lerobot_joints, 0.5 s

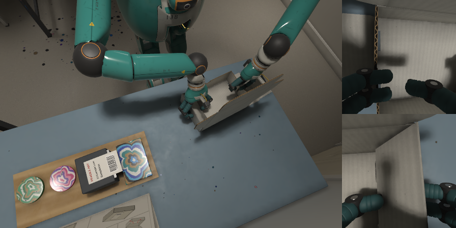R joints 82 47 -82 106 58 -74 172, 500 -111 40, 37 -2 -93, -1 -100 2, 39, tips 0 -26 129, 12 29 130, -12 30 130. L joints 91 49 -87 92 -83 62 -31, 489 85 63, 2 -23 -97, 0 -97 23, 14, tips 0 16 129, 12 -15 131, -12 -15 130. Torso joints 479. Base. Camera 671 -354 742, -28 20 -94, 47 88 4
{"right_j1.pos": 81.8, "right_j2.pos": 47.4, "right_j3.pos": -81.5, "right_j4.pos": 105.8, "right_j5.pos": 57.9, "right_j6.pos": -74.3, "right_j7.pos": 172.4, "right_grip.pos": 31, "right_thumb_x.pos": 0.0, "right_thumb_y.pos": -26.5, "right_thumb_z.pos": 128.7, "right_index_x.pos": 11.5, "right_index_y.pos": 29.4, "right_index_z.pos": 129.7, "right_middle_x.pos": -11.5, "right_middle_y.pos": 29.8, "right_middle_z.pos": 129.7, "left_j1.pos": 90.7, "left_j2.pos": 49.3, "left_j3.pos": -87.4, "left_j4.pos": 92.3, "left_j5.pos": -82.6, "left_j6.pos": 61.9, "left_j7.pos": -30.7, "left_grip.pos": 11, "left_thumb_x.pos": 0.0, "left_thumb_y.pos": 15.9, "left_thumb_z.pos": 129.1, "left_index_x.pos": 11.5, "left_index_y.pos": -15.1, "left_index_z.pos": 130.8, "left_middle_x.pos": -11.5, "left_middle_y.pos": -15.3, "left_middle_z.pos": 130.3, "t1.pos": 479.5, "forward.pos": 0.0, "left.pos": 0.0, "turn_left.pos": 0.0}

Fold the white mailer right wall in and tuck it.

{"right_j1.pos": 69.6, "right_j2.pos": 46.0, "right_j3.pos": -72.4, "right_j4.pos": 109.9, "right_j5.pos": 39.9, "right_j6.pos": -80.2, "right_j7.pos": 172.5, "right_grip.pos": 3, "right_thumb_x.pos": 0.0, "right_thumb_y.pos": -9.9, "right_thumb_z.pos": 123.7, "right_index_x.pos": 11.5, "right_index_y.pos": 11.9, "right_index_z.pos": 124.9, "right_middle_x.pos": -11.5, "right_middle_y.pos": 13.1, "right_middle_z.pos": 124.8, "left_j1.pos": 89.9, "left_j2.pos": 49.3, "left_j3.pos": -87.4, "left_j4.pos": 91.7, "left_j5.pos": -82.4, "left_j6.pos": 61.2, "left_j7.pos": -31.7, "left_grip.pos": 15, "left_thumb_x.pos": 0.0, "left_thumb_y.pos": 15.9, "left_thumb_z.pos": 128.8, "left_index_x.pos": 11.5, "left_index_y.pos": -20.2, "left_index_z.pos": 134.2, "left_middle_x.pos": -11.5, "left_middle_y.pos": -20.6, "left_middle_z.pos": 133.5, "t1.pos": 478.2, "forward.pos": 0.0, "left.pos": 0.0, "turn_left.pos": 0.0}
